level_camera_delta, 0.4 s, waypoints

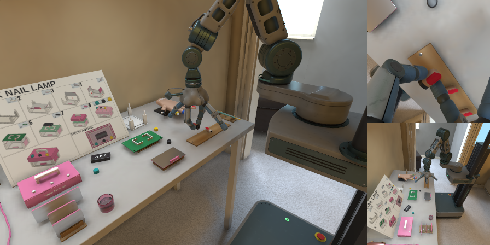R 37 395 731, 5 100 -4, 58 1 82, 13, tips 0 -15 156, 125 0 136, 0 16 156, -126 0 136. Base. Camera 468, -1 46 89, 100 3 0

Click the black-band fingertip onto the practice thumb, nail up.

R441491538501421504487t500526483i501500500m500458463r499500500 B500500500
